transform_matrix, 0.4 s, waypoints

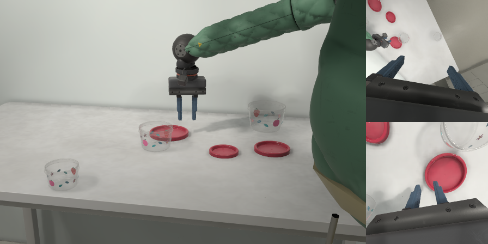R 988 -296 810, 0 0 -100, 50 86 0, 32. L 909 58 1287, 0 0 -100, 0 100 0, 110. Camera -101 456 1234, 78 -53 -32, -56 -83 0
right matrix: -0.865 0.502 -0.001 0.988 0.502 0.865 0.002 -0.296 0.002 0.001 -1.000 0.810; gripper: 0.032
left matrix: -1.000 -0.001 -0.002 0.909 -0.001 1.000 0.003 0.058 0.002 0.003 -1.000 1.287; gripper: 0.110

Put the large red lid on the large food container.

right matrix: -0.865 0.502 0.000 0.987 0.502 0.865 0.001 -0.296 0.001 0.001 -1.000 0.767
left matrix: -1.000 -0.002 -0.001 0.909 -0.002 1.000 0.002 0.057 0.001 0.002 -1.000 1.287
